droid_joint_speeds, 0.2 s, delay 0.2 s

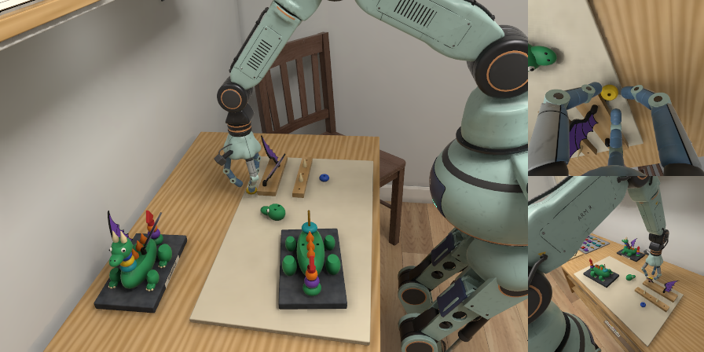R joints 0 47 89 0 37 51, 540 0 46, 0 0 -100, 63 -78 0, 38, tips 0 -32 146, 15 9 146, -28 16 147. Torso joints 281. Base. Camera 243 934 684, 22 -81 -54, -98 -20 -8

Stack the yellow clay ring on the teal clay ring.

[-0.01, 0.11, -0.05, 0.00, -0.06, -0.01, 0.73, 0.000, 0.000, 0.000, 0.000, 0.000, 0.000, 0.000, 0.000, 0.000, 0.000, 0.000, 0.000, 0.00]
